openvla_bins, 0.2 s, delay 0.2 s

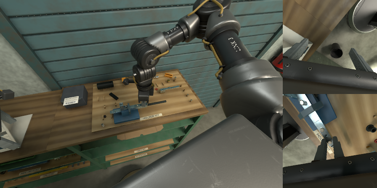R 12 45 612, 0 64 76, 4 -76 64, 17. L -460 137 411, 0 64 76, 64 58 -50, 110. Base. Head -27 50. Camera 593, 0 -64 -77

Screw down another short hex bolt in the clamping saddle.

128 129 127 128 89 81 0 128 128 128 128 128 128 255 128 128 128 128 128
